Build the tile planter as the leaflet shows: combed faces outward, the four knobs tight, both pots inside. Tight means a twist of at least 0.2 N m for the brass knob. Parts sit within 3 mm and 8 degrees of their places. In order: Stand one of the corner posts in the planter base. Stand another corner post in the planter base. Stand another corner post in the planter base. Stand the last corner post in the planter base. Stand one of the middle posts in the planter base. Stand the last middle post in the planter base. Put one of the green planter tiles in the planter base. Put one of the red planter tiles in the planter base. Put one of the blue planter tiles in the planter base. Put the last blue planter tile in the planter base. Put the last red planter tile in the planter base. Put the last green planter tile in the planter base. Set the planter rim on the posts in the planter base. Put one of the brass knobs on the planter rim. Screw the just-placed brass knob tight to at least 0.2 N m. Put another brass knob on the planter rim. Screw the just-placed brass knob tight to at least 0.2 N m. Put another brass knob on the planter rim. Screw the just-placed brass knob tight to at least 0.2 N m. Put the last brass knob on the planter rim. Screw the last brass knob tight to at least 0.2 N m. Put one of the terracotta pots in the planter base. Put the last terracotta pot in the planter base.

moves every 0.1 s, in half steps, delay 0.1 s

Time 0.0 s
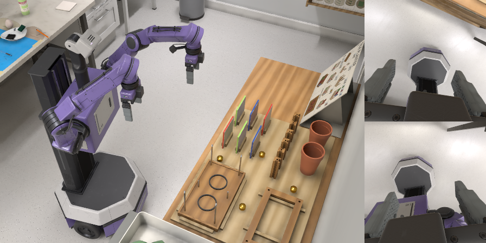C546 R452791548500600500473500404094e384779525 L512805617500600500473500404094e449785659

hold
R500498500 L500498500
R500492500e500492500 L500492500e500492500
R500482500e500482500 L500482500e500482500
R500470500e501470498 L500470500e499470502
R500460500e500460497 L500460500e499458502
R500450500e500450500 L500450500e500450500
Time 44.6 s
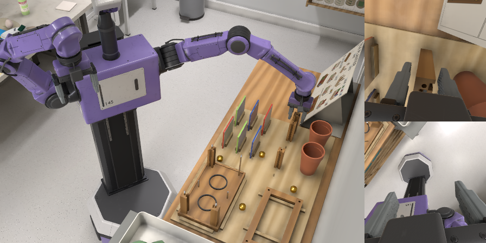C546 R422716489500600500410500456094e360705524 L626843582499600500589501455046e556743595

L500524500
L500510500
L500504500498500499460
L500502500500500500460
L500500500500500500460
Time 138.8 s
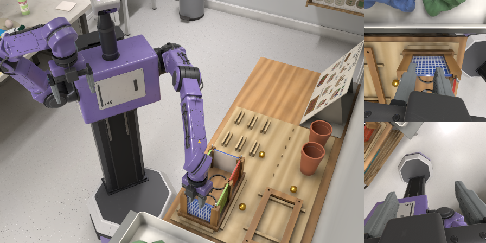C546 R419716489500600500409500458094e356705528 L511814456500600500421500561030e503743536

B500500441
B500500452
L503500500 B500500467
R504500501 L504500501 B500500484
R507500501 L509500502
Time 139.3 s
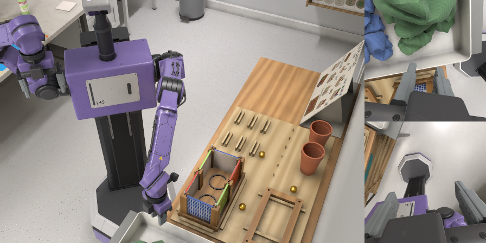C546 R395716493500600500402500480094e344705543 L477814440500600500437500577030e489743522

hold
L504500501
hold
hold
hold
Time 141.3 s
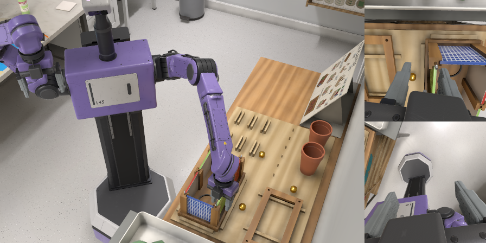C546 R395716493500600500402500480094e344705544 L533818457500600499420500560046e519732535

L663514554501480498500
L642524547500482500500
L615538540500484500500
L575550525
L541554513
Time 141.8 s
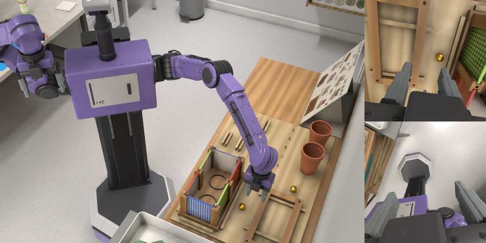C546 R395716493500600500402500480094e344705544 L567822467499600500412500547046e532739539

L516540506
hold
hold
L502502501
hold
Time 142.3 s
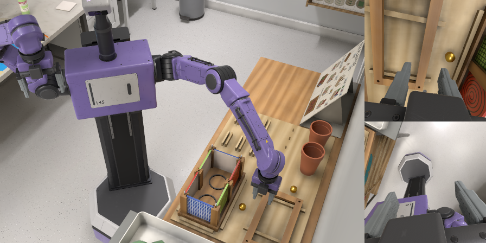C546 R395716493500600500402500480094e344705544 L572829469500600500411500545046e534744538

hold
L496530499
L493562496
L490606497
L493632496
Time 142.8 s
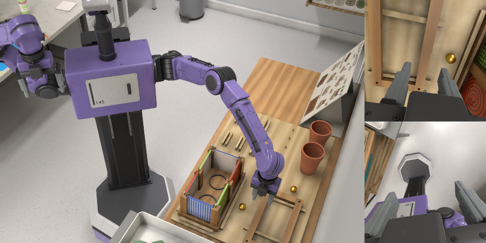C546 R395716494500600500402500480094e344705544 L572833469500600500411500545046e534746537

L496628499
L497604500
L500566500
L497536500
hold
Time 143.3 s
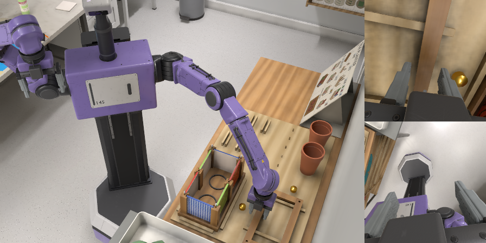C546 R395716493500600500402500480094e344705544 L571855469500600500411500545046e534760533

L500506500500500500460
L500502500500500500460
L500502500500500500471
hold
L500496500
L500476500
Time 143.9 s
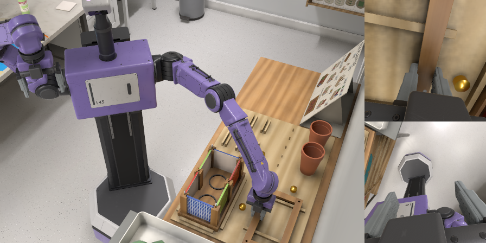C546 R395716493500600500402500480094e344705544 L570857469500600500411500545026e534761533

L500446500
L500400500
L495366503
L472348516
L446352531
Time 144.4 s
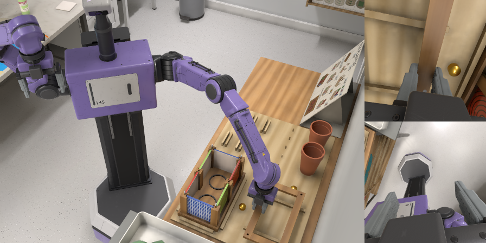C546 R395716493500600500402500480094e344705544 L570842469500600499411500545026e534752535

L411378551
L386406569
L366428581
L359440586
L355446588
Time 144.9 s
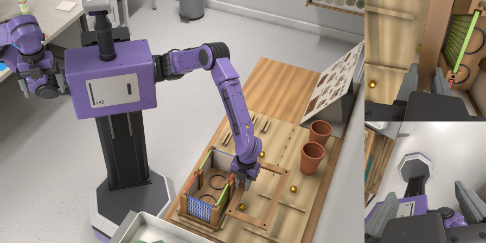C546 R395716493500600500402500480094e344705544 L551821480500600499411501545026e528725547

L355448588
L356452586
L363462581
L386492569
L414524554
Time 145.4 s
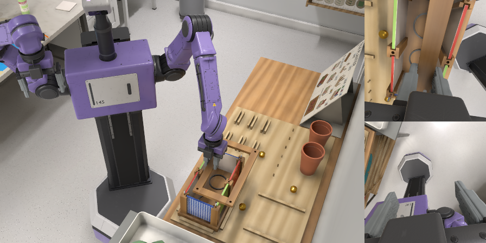C546 R395716493500600500402500480094e344705544 L526812495500600499411501545026e514706562

L446548534
L473556517
L489542507
L496524502
hold
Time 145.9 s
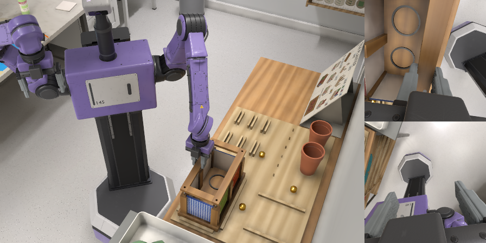C546 R395716493500600500402500480094e344705544 L515820503499600500411500545026e509705562

hold
hold
L500498500
hold
hold
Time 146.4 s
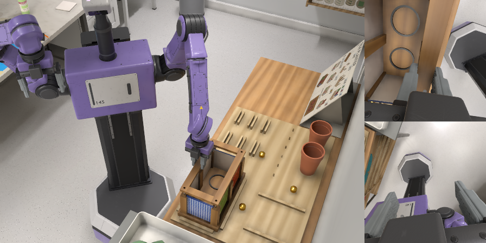C546 R395716493500600500402500480094e344705544 L515820503500600500411500545026e509705561

L500500497
L500504497
L501510498
L500514500
L500514500
L500514500
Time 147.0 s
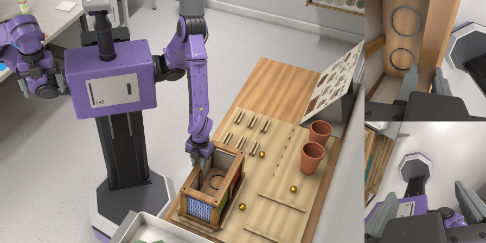C546 R395716493500600500402500480094e344705544 L515821502500600500411500546026e509706560

L500514500
L500514500
L500514500
L500514500
L499514502
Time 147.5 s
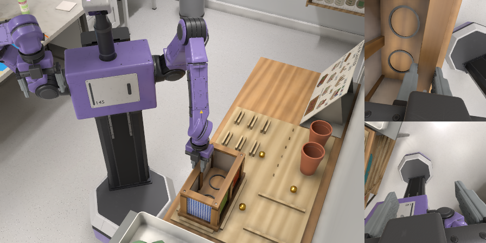C546 R395716493500600500402500480094e344705544 L515825502500600500411500545026e509707558

L499514502
L499512502
hold
hold
L500500500500502500500
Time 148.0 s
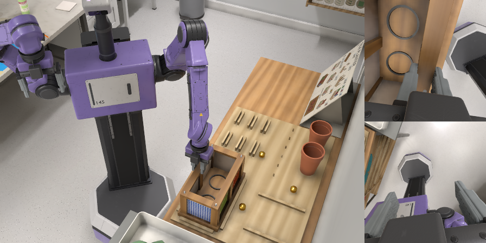C546 R395716493500600500402500480094e344705544 L515827502500600500411500545026e509708556

hold
hold
hold
L500502500500500500519
hold
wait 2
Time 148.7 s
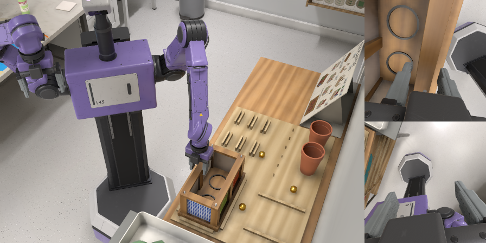C546 R395716493500600500402500480094e344705544 L515828502500600500411500546045e510708556

L500484500
L500458500
L500420500
L500386500
L499376502
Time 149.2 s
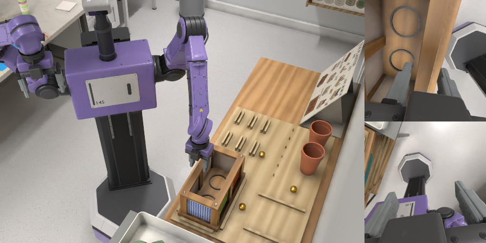C546 R395716493500600500402500480094e344705544 L515820502500600499411500546045e509706560

L500390503
L500422503
L500456500
hold
hold
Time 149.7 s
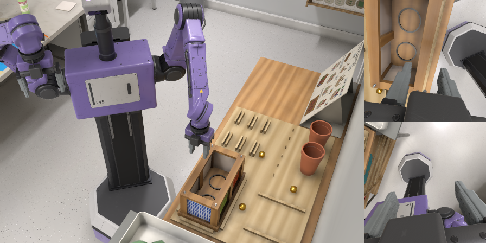C546 R395716494500600500402500480094e344705544 L515803502500600499411500546045e507701572

hold
hold
L505502509503482500497
L512506520504458498500
L522514539510422498500
L529520553513392497500
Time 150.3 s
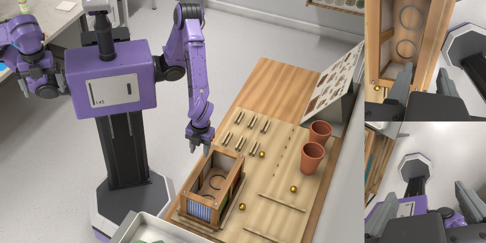C546 R395716493500600500402500480094e344705544 L515803503500600500409500542042e506701572

L533526564516370500500
L535528568516358503500
L536530569515352507500
L538530567515352510500
L536530566513352513500
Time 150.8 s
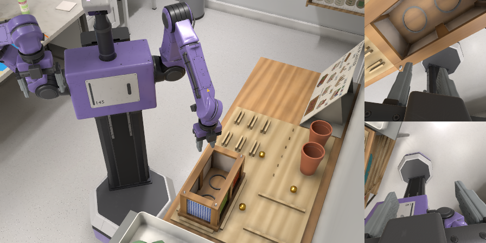C546 R395716493500600500402500480094e344705544 L522808515495599509410499456042e496700569

L535530565510352513500
L534530562507350514500
L534530562504350517500e494506479
L537530559500352518500e479512462
L539530556497354516500e477516455
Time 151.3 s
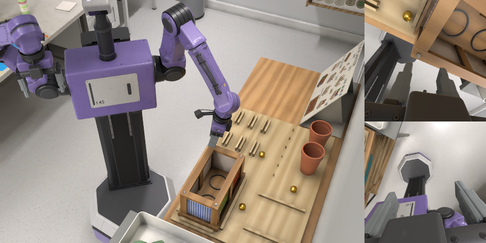C546 R395716493500600500402500480094e344705544 L529814528478598501493499400042e497701567

L542530550494358513500e489514460
L541538547491366511500e506516464
L535564539491390508500e545518470
L529596531493418505500e588528474
L518626520496452502500e627544478
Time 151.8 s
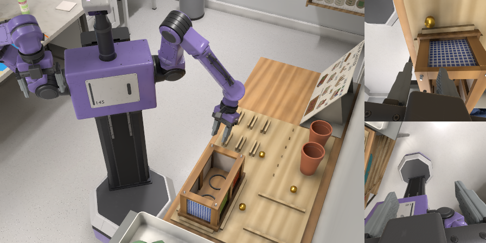C546 R395716493500600500402500480094e344705544 L537821537479595475577500436042e497704559

L510640513500476500500e644560479
L502626507e628564483
L499598504
L496558502
L497528500
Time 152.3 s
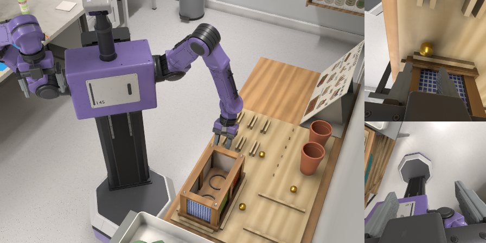C546 R396716493500600500402500480094e344705544 L540845540484594470589501454042e521714554

hold
hold
hold
hold
hold
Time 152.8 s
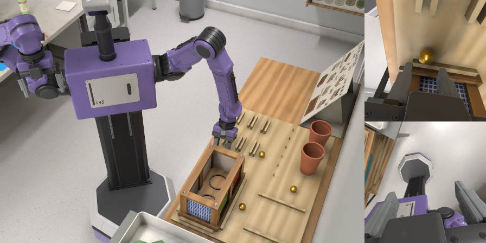C546 R395716493500600500402500480094e344705544 L539849540484594470589500454042e525717554

L499518502
L500538503
L500550503
L502550501
L502538501
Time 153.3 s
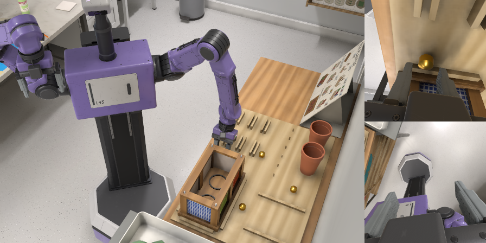C546 R395716493500600500402500480094e344705544 L539853540484594470589500454042e529720554

L500522500
L499510502
L498504499500500500460
L500502500500500500460
L500500500500500500462
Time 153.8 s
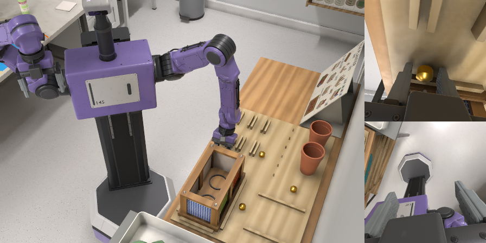C546 R395716493500600500402500480094e344705544 L539858541484594470589500454038e534724554

hold
L500496500e494496495
L500472500e474478497
L500440500e446452502
L498394499e403420511
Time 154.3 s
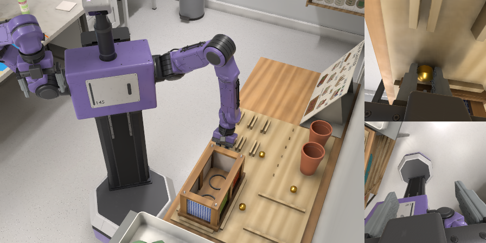C546 R395716493500600500402500480094e344705544 L539858540484594470589500454026e533723553

L497358497e361404518
L488334490500504500500e325404524
L477326481500506500500e307420533
L466330469502510501500e305442541
L457342462502514501500e322464550
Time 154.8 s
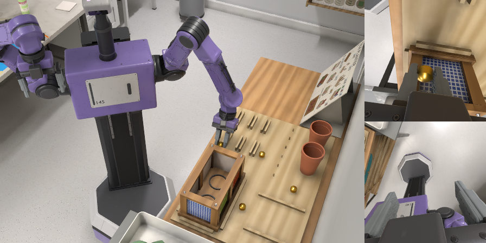C546 R395716493500600500402500480094e344705544 L538831539484594469588499452026e506706557

L455374460502516501500
L458412463502514501500
L470474470502510501500
L481528479
L490560487500504503500
